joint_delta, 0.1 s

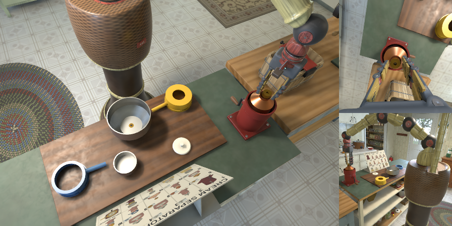R joints -5 55 13 54 0 58 -85, 812 66 239, -1 0 -100, -100 1 1, 43. Torso joints 463. Base. Camera 847 -585 907, -32 42 -85, 76 64 3

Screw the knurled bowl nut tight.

R499500501499498500234500 B500500500
